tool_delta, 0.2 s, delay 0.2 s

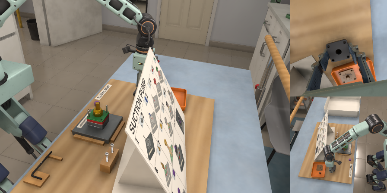R 18 524 840, 0 100 2, 28 -1 96, 57. Base. Camera 569, 3 54 84, 100 -6 0

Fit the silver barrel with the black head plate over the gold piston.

R501500482500500500487
